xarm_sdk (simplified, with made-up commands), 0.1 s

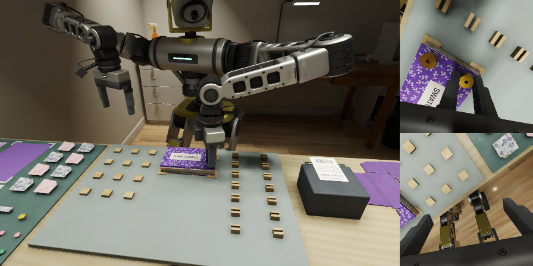R 337 -125 160, 0 0 -100, -14 -99 0, 110. L 354 203 52, 0 0 -100, 82 57 0, 21. Base. Camera 849 399 445, -79 -36 -49, -41 91 -2
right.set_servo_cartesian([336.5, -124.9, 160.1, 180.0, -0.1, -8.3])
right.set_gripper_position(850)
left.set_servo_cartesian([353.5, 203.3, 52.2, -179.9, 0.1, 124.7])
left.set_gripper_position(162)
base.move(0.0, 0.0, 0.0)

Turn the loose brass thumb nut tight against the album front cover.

right.set_servo_cartesian([336.6, -124.9, 160.2, 180.0, -0.1, -8.3])
left.set_servo_cartesian([353.4, 203.2, 52.2, -179.9, 0.1, 125.2])
left.set_gripper_position(278)
base.move(0.1, 0.1, 0.0)
